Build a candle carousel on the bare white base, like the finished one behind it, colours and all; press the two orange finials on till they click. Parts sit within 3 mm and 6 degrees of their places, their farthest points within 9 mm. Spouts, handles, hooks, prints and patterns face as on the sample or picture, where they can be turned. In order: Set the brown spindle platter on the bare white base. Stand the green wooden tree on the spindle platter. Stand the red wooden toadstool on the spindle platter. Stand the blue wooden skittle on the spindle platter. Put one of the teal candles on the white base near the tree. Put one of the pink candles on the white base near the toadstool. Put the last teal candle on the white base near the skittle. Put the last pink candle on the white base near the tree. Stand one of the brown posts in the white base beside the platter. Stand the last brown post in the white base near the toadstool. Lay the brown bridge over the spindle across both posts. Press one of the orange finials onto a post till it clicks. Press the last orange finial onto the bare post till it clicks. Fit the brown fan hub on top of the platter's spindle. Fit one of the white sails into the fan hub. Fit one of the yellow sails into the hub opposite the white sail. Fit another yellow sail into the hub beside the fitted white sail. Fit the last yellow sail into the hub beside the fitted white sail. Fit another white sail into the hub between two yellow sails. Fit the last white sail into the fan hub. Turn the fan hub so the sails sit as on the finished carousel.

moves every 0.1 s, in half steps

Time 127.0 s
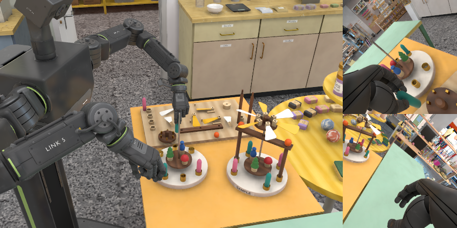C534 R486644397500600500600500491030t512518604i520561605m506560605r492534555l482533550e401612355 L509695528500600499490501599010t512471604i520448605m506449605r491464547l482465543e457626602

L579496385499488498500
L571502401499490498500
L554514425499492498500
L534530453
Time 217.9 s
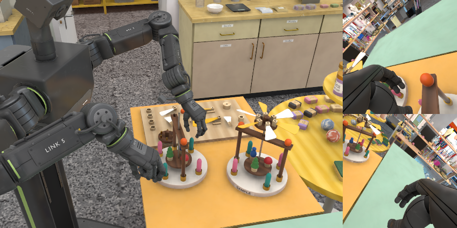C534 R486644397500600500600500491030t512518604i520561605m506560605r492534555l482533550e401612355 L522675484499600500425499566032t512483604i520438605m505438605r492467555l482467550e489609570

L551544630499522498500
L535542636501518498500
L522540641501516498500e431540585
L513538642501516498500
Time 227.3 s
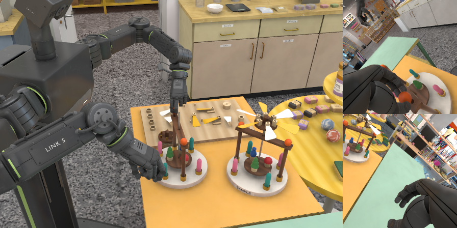C534 R486644397500600500600500491030t512518604i520561605m506560605r492534555l482533550e401612355 L504671514499600500509500600016t513476604i520448605m505447605r491465547l482465543e466622597

L498506499
L498508501
L498512501
L498514501
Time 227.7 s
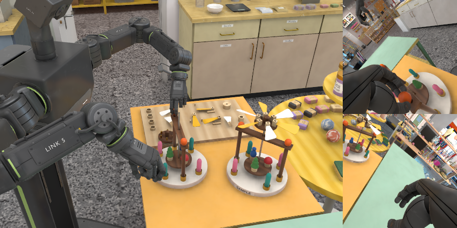C534 R486644397500600500600500491030t512518604i520561605m506560605r492534555l482533550e401612355 L504672514499600500509500600016t513476604i520448605m505447605r491465547l482465543e466622597

L498514499
L498512499
L498510499
hold
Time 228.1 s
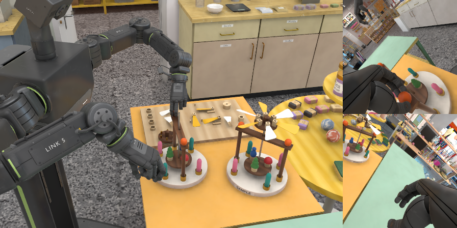C534 R486644397500600500600500491030t512518604i520561605m506560605r492534555l482533550e401612355 L504675514499600500509500600016t513476604i520447605m505448605r491465547l482465543e466622597

hold
hold
hold
L498506501t501481494i499509498m500508498r500499500
L498508501t503472488i498514495m500512495
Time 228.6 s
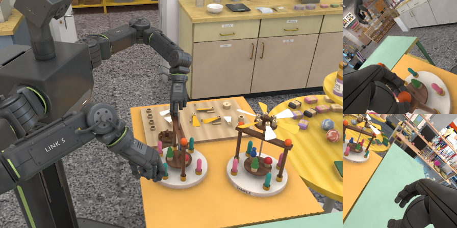C534 R486644397500600500600500491030t512518604i520561605m506560605r492534555l482533550e402612355 L504675514500600500509500600015t513475604i520448605m505448605r491464547l482465543e466622597

L497512503t503471488i498515495m499513495
L497518503t503471487m499513494
L498520501
L499522502
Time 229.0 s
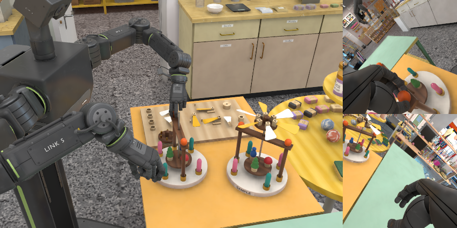C534 R485644397500600500600500491030t512518604i520561605m506560605r492534555l482533550e402612355 L504675514500600499509501600013t513474603i521448605m504448605r491464547l482465543e466623597

L499522502
hold
L499508504
L499498504
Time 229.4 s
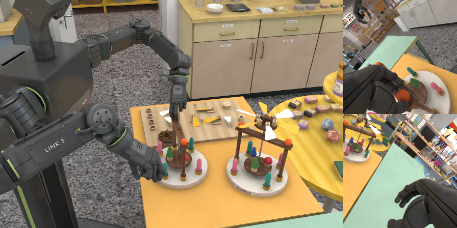C534 R486644396500600500600500491030t512518604i520561605m506560605r492534555l482533550e402612355 L504676514500600499509501600012t511474603i522448605m504449604r491464547l482465543e467623597

L499496504
hold
L498498501
hold
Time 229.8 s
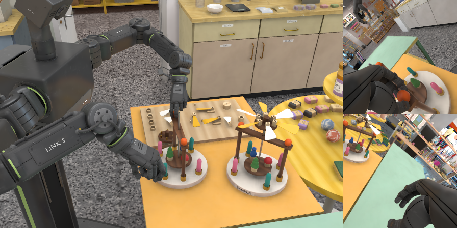C534 R486644397500600500600500491030t512518604i520561605m506560605r492534555l482533550e402612355 L504676514499600499509501600013t511474603i522448605m504449604r491464547l482465543e466623597

Lt504476490i496513495m500511495
Lt503481493i497511496m501509496
Lt502490497i498506498m500504498
L498498501t500499500i501500500m500501500
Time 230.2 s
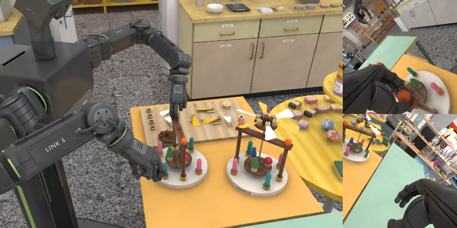C534 R486644397500600500600500491030t512518604i520561605m506560605r492534555l482533550e401612355 L504676514499600499509501600014t512475604i521447605m505449604r491464547l482465543e466623597

L498496501t499500500i501499500m499499500
Lt500501500i501498500m500498500
L498496499t500501499i500498500m500498500
Lt500502499i500497500m500497500
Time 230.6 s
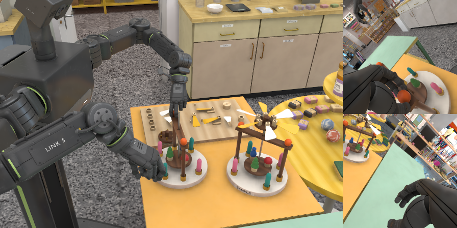C534 R486644397500600500600500491030t512518604i520561605m506560605r492534555l482533550e401612355 L504676514499600500509501600019t512477604i522445605m504446604r491464547l482465543e466623597

Lt500507500i499492500m500492501r500502502l500502502
Li499493500r500502503l500501502
Lt501505501i498495500m501494501r500501506l501502504
Lr500501505l500501502
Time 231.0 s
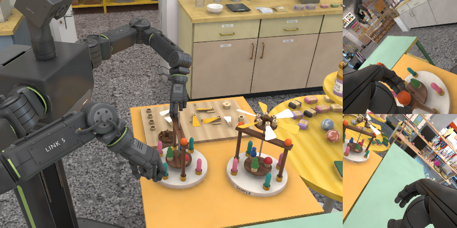C534 R486644397500600500600500491030t512518604i520561605m506560605r492534555l482533550e401612355 L504675514499600500509500600032t512483604i521438605m505439605r491466551l482466546e466623597

L498496501t501502501i499498500m501497500
L496480501t501507500i500493500m500492500r500501502l500500501
L490466506500502500500t500512500i500488500m500487500r500500502
L466478518500512500500t500516500i500484500m500484500
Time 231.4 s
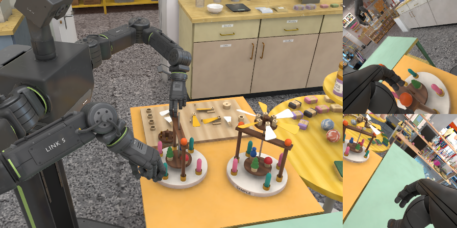C534 R486644397500600500600500491030t512518604i520561605m506560605r492534555l482533550e401612355 L503672514499600500509500600050t513491605i520429606m505429606r491467555l482467547e466622597

L442504532500524500500t500516501i500482500m500483500l500500501
L424542550500530500500t500516498i500487499m500484499l500500501
L423570562500528500500t500511498l500500501
L449594567500522500500i500497499m500495500l501500501
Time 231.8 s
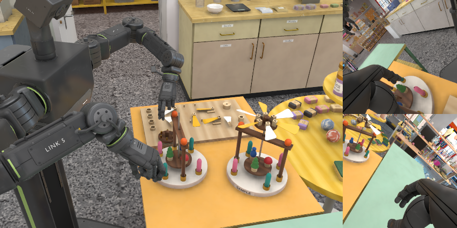C534 R486644397500600500600500491030t512518604i520561605m506560605r492534555l482533550e401612355 L493679522500600500524500597081t512509604i520416606m505411605r491466555l482467548e458623602

L482610566500514500500l501500501
L512620563500510500500
L528620557502506501500l500500501
L525604544
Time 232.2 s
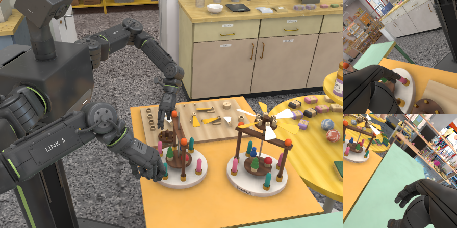C534 R486644397500600500600500491030t512518604i520561605m506560605r492534555l482533550e402612355 L494698532499600499529501596081t512511603i520412605m505411606r491466555l482467549e456626603

L519582530502502499500
L508550517
hold
L499508504
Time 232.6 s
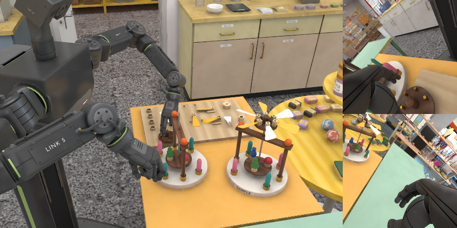C534 R486644397500600500600500491030t512518604i520561605m506560605r492534555l482533550e401612355 L496706535499600500530500595081t512511603i520412605m505411606r491466555l482467550e458628601

hold
hold
hold
L501514498
L501530498498502499500e517504492
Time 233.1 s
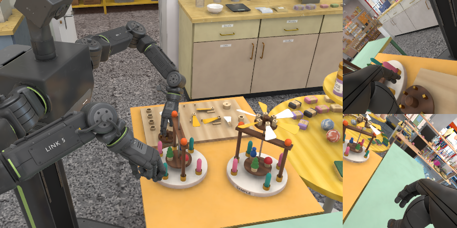C534 R486644397500600500600500491030t512518604i520561605m506560605r492534555l482533550e401612355 L496708535500600500530500595081t512511603i520412605m505411606r491466555l482467550e459629601

L501542498e522508487
L500546500e522508487
L500544500
L498540499
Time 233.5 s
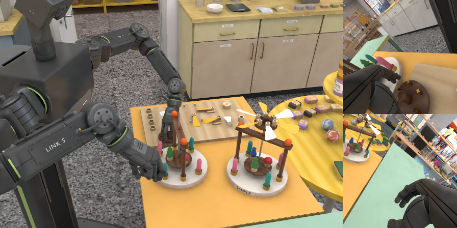C534 R486644397500600500600500491030t512518604i520561605m506560605r492534555l482533550e401612355 L497715535500600499531501595081t512511603i520412605m505411606r491466555l482467550e462630599

L498528499
L498516501
hold
hold
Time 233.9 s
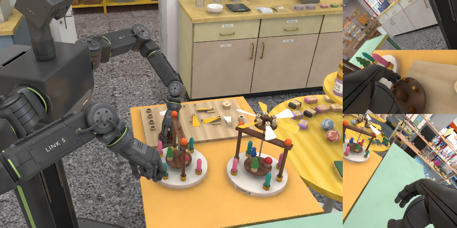C534 R486644397500600500600500491030t512518604i520561605m506560605r492534555l482533550e401612355 L496718535500600499531501595081t512511603i520412605m505411606r491466555l482467550e463631598

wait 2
L498500499t500490502i500506501m500505500
Lt500485502i500511501m500511500
L498502499t500489501i500511500m500511500
Lt501500500i500503500m500506500
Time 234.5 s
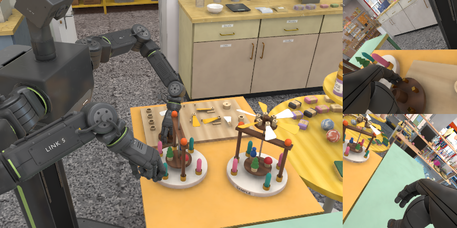C534 R486644397500600500600500491030t512518604i520561605m506560605r492534555l482533550e401612355 L496718535500600499531501595073t512504604i520418606m505418605r491466555l482467550e464631598

L498502499t501487502i499500501m500502500r500500499
L498502499t501473501i499506502m500507500r500500497l500500498
Lt501463499i499513503m500512500l501500498
Lt501467499i499516503m500515500
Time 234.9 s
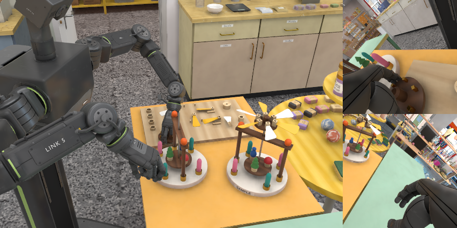C534 R486644397500600500600500491030t512518604i520561605m506560605r492534555l482533550e401612355 L496718535500600499531501595072t513501605i520416606m505416605r491466553l482467548e464631598

Lt501468497i499518502m500518499r500500498l501499498
Lr500500498
Li499517502m500517499r500500498l500500498
Lr500500498l500500498
L498492501
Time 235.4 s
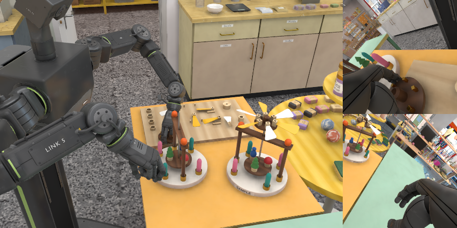C534 R486644397500600500600500491030t512518604i520561605m506560605r492534555l482533550e402612355 L496718534500600499531501595071t512501605i520417606m505417605r492466551l482466546e464631598

L498472501r500500498l500500498
L498450501
L498428501500498500500
L499406502501496498500t502467498r500499499l500499499
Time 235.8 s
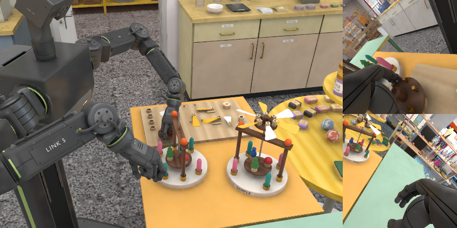C534 R486644397500600500600500491030t512518604i520561605m506560605r492534555l482533550e401612355 L496712535500600499530501595071t512501605i520417606m506417605r492467549l482466544e461629600

L498384499500492500500
L498368499500490500500
L498358499500490500500
L500354492500490500500r500499499
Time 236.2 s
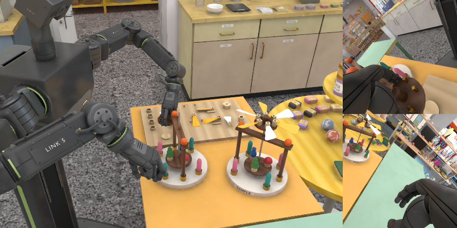C534 R486644397500600500600500491030t512518604i520561605m506560605r492534555l482533550e401612355 L496693535500600500526500597071t512501605i520417606m506417605r492466548l482465543e453625604

L504356478500488500500
L510364457499488502500
L517378432499488502500
L523396407499488502500
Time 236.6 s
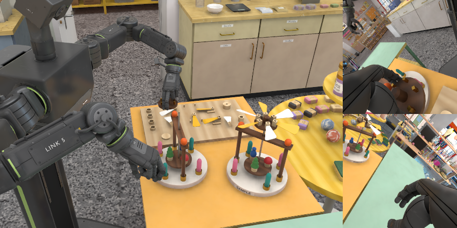C534 R486644397500600500600500491030t512518604i520561605m506560605r492534555l482533550e402612355 L498671529500600500520500598071t512501605i520417606m506417605r492465547l482465543e453623604

Re502500501 L527414387500488500500e592474451
L530428375500488500500e602468437
L531434372500490500500e603464429
L530444375498490499500e596466423
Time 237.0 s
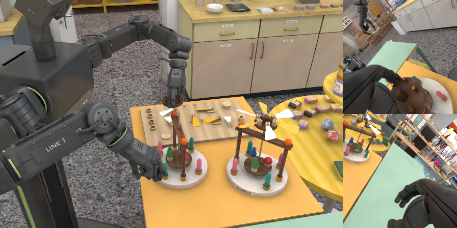C534 R486644397500600500600500491030t512518604i520561605m506560605r492534555l482533550e402612355 L503658510500600500513500599071t512501605i520417606m506417605r492465547l482465543e469618595

L527458385498490499500
L521480408
L513508439498494499500
L507522469
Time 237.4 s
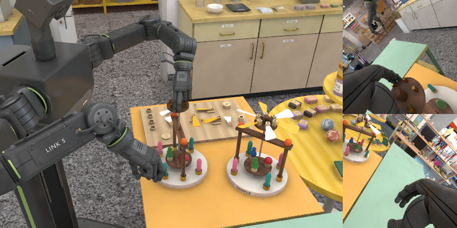C534 R486644396500600500600500491030t512518604i520561605m506560605r492534555l482533550e401612355 L507654494499600500509500600071t512501605i520417606m506417605r492465547l482465543e480615584

L501520488
hold
hold
hold
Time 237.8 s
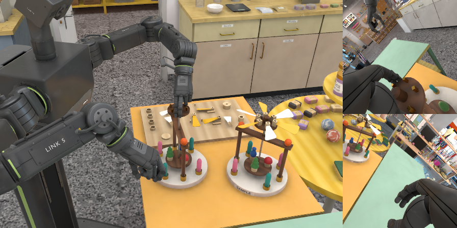C534 R486644397500600500600500491030t512518604i520561605m506560605r492534555l482533550e401612355 L508656493500600500508500600071t512501605i520417606m506417605r492465547l482465543e481616583

hold
hold
L499502502
L502504501499502502500
L502506501497502503500
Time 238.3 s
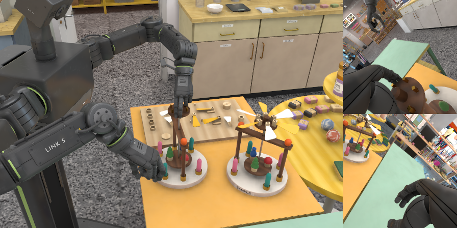C534 R486644397500600500600500491030t512518604i520561605m506560605r492534555l482533550e401612355 L508657493499600499509501600071t512501605i520417606m506417605r492465547l482465543e481616583

L502506501496502505500
L500506500
L499506502499500502500
L498506501
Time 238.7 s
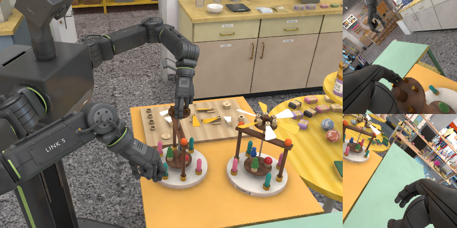C534 R486644397500600500600500491030t512518604i520561605m506560605r492534555l482533550e401612355 L508658493497600498509502600071t512501605i520417606m506417605r492465547l482465543e482617583

L498506501
L498508501
L498510499
L498514499
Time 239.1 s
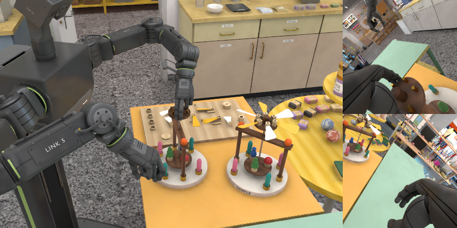C534 R486644397500600500600500491030t512518604i520561605m506560605r492534555l482533550e401612355 L508659492497600498509502600071t512501605i520417606m506417605r492465547l482465543e482617583

L500514500
L499512502
Lt503467498m499517500r500499499
hold
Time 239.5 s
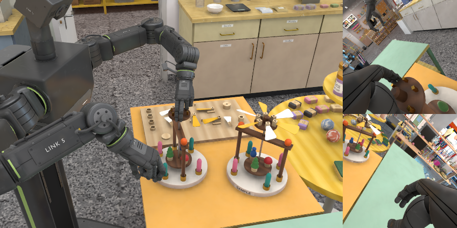C534 R486644397500600500600500491030t512518604i520561605m506560605r492534555l482533550e402612355 L508660492497600498509502600071t513501605i520417606m505417605r492464547l482465543e482618583

hold
L498504501
hold
L498506501
L498510501
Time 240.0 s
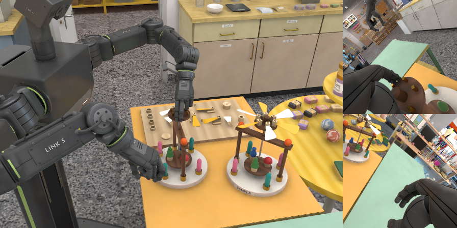C534 R486644397500600500600500491030t512518604i520561605m506560605r492534555l482533550e402612355 L508661492497600498509502600071t514501605i520417606m505417606r492464547l482465543e482618583

L498514501501500498500
L498516501t500467498
L498518501501502498500
L498518501501502498500
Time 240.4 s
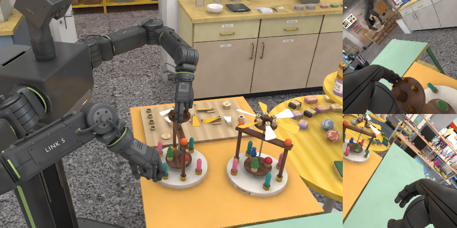C534 R486644397500600500600500491030t512518604i520561605m506560605r492534555l482533550e402612355 L508663493498600498509502600071t513501605i520417606m505417606r492464547l482465543e482618583

L498518501
L498516501501502498500
L498516501
L498516501501502496500
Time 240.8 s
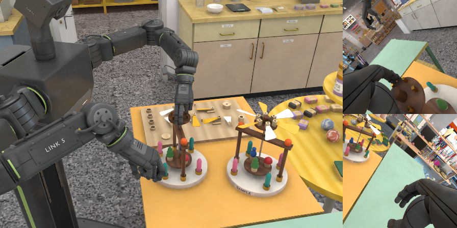C534 R486644397500600500600500491030t512518604i520561605m506560605r492534555l482533550e402612355 L508664492499600498510502599071t512501605i520417606m505417606r492464547l482465543e482619583

L498516501
hold
L499516502500500500500
hold
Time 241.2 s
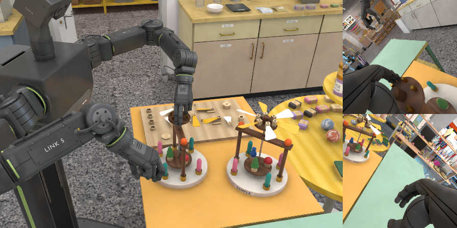C534 R485644397500600500600500491030t512518604i520561605m506560605r492534555l482533550e402612355 L508665492501600498510502599071t512501605i520417606m505417606r492464547l482465543e482619583

hold
hold
L497510503498498499500
L497506503496496499500
L497504503
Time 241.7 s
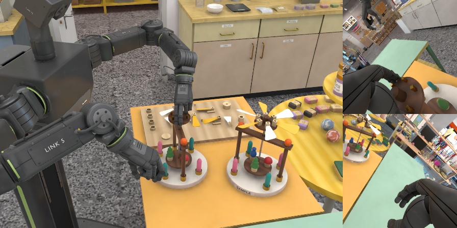C534 R485644397500600500600500491030t512518604i520561605m506560605r492534555l482533550e402612355 L508665492501600497509503600071t512501605i520417606m505417606r492464547l482465543e481620584

L499502504
L499502504500498500500
L498502501
hold
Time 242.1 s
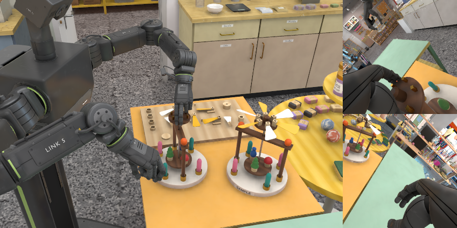C534 R486644397500600500600500491030t512518604i520561605m506560605r492534555l482533550e402612355 L508664493501600496508504600071t512501605i520417606m505417606r492464547l482465543e481620584

hold
hold
Lt501483501i500508502m500508500
L498500501t499500500i500501500m500501500
Lt500501500i500499500m500499500
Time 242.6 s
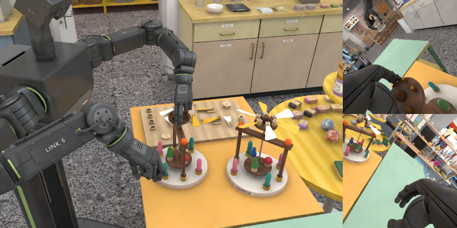C534 R486644397500600500600500491030t512518604i520561605m506560605r492534555l482533550e402612355 L508664492501600496508504600074t512503604i520417606m505417606r492464547l482465543e481620584

L498498501t500501500i500499499m500498500
L499490502t500500501i500497499m500497500
L498482501t500501500m500497500e501486498
L498470501t501505499i500495499m500496500r500501503l500500502
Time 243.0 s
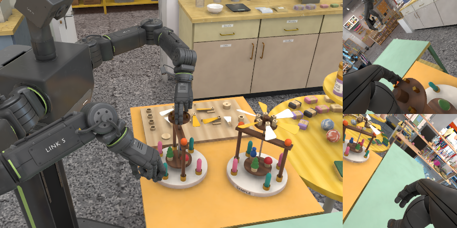C534 R486644397500600500600500491030t512518604i520561605m506560605r492534555l482533550e401612355 L508663493501600497508503600077t512505605i520417606m505414606r492464547l482465543e481619584

L498460501l500501503
L498450501m500497500r500502506l500502505
L498448501i500498499r500501503
L498462501t500501500l500500503
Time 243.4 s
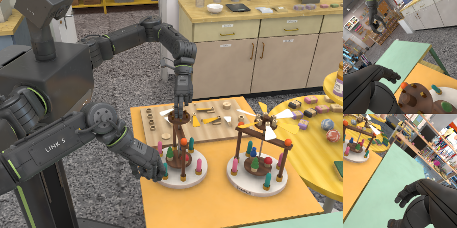C534 R486644397500600500600500491030t512518604i520561605m506560605r492534555l482533550e401613355 L508655493501600496508503600081t512510603i520412604m505410606r492466552l482467548e480616584

Li500499500r500500502l501500501
Ll501500501
Ll501500501
Lr500500502l500500501
Ll500500501
Lm500501500
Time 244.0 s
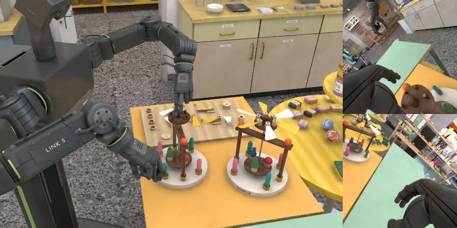C534 R486644397500600500600500491030t512518604i520561605m506560605r492534555l482533550e402613355 L508654493501600497508503600081t512510603i520411604m505410606r492466555l482467550e480615584

Li498500500m499515499
Li495500500m499539488
Li494500500m500549467
Li495500500m501536460
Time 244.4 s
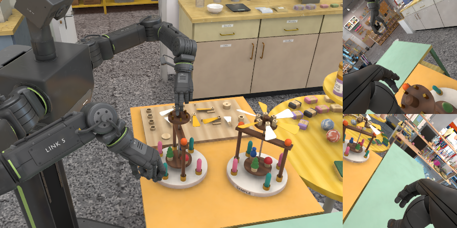C534 R486644397500600500600500491030t512518604i520561605m506560605r492534555l482533550e401613355 L508654493501600497508503600068t512510603i516411604m504448594r492466555l482467550e480615584

Lm501516469
hold
Lm500501495
hold
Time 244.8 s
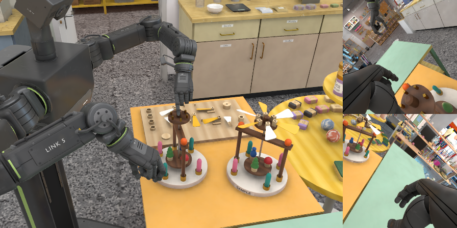C534 R486644397500600500600500491030t512518604i520561605m506560605r492534555l482533550e401613355 L508654493501600497508503600060t512510603i513411604m505464563r492466555l482467550e480615584

L502496509500498500500t500495501i499510501
L510494525502496499500t500490501i499515501
L526492551504492499500t500488501i499515501
L540496579507488498500t500488500i500513500
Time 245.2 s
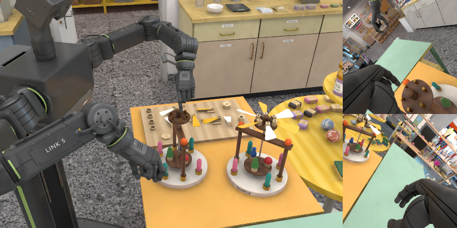C534 R486644397500600500600500491030t512518604i520561605m506560605r492534555l482533550e401613355 L511653497502600498505502600042t513500605i512426605m505464562r492466555l482467550e479616586

L549504602509484496500t500489500i500513500
L547516617512482495500t500488500i500512500
L537532624514480494500t500488500
L522546624514478495500t500490500i500505500
